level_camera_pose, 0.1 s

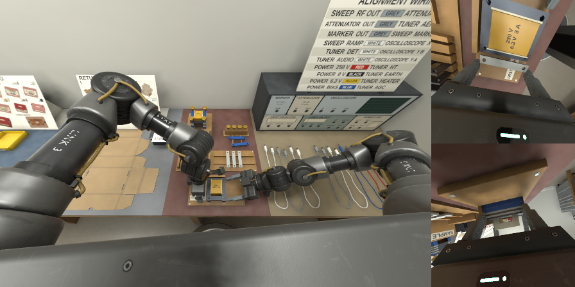R 62 627 208, -82 57 0, 0 0 -100, 78. L -62 613 206, 0 100 0, -1 0 -100, 95. Base. Head -4 54. Camera 670, 0 81 59, 100 0 0
R516657302418557500500500400078 L485653302500600500499500400095 B500500500 E500500

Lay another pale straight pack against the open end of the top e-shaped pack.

R518655302419559500497496400078 L486653302500600500500500400084
